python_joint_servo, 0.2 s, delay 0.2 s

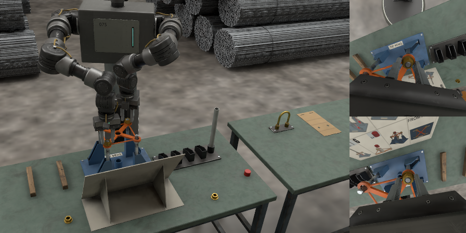R joints 88 0 -108 82 -72 0 154, 507 -18 238, 0 0 -100, 31 -95 0, 34. L joints 97 -3 -123 126 -58 -13 -159, 327 60 238, 0 0 -100, 20 98 0, 34. Torso joints 912. Base. Camera 1850 148 1230, -84 8 -54, 5 100 7
right.servo_j([1.534, 0.004, -1.877, 1.439, -1.263, 0.006, 2.696])
right.gripper.move(0.034)
left.servo_j([1.696, -0.045, -2.148, 2.205, -1.020, -0.227, -2.769])
left.gripper.move(0.034)
torso.move(0.912)
base.move(0.000, 0.000, 0.000)

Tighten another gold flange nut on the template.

right.servo_j([1.586, -0.017, -1.987, 1.459, -1.160, 0.061, 2.101])
left.servo_j([1.676, -0.039, -2.141, 2.199, -1.037, -0.234, -2.128])
torso.move(0.916)
